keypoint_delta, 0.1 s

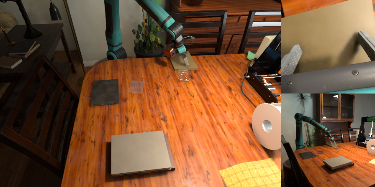R 299 649 1014, 43 90 5, 11 0 -99, 109. Camera 680, 0 69 72, 100 0 0

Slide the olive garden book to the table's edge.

R494508500498500505500501496
